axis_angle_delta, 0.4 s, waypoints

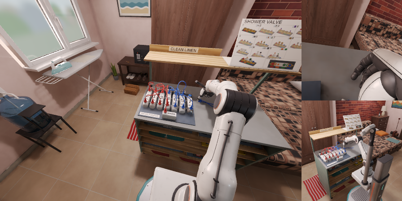R 866 -127 882, 15 16 -98, 86 -51 5, 42, tips 20 23 174, 21 111 175, 9 61 105, -14 57 94, -31 56 85. Base. Head 14 43. Camera 23 175 1541, 71 17 -69, 23 -97 0

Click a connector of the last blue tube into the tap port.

position: -3.2 0.2 0.1; gripper: 4.4; thumb: 0.2 -0.2 0.1; index: 0.0 0.0 0.0; middle: 0.0 0.0 0.0; ring: 0.0 0.0 0.0; little: 0.0 0.0 0.0
base: 0.0 0.0 0.0
